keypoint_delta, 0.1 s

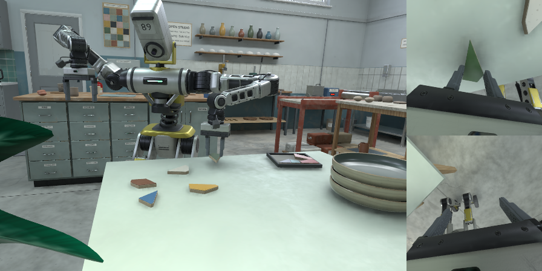R -498 101 1106, 0 100 0, -98 0 18, 110. L 55 298 1042, 0 100 0, -96 0 26, 45. Base. Camera 341, 1 21 98, 100 -3 0

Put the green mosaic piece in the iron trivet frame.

R500500500 L536480510507501485494501517 B500500500
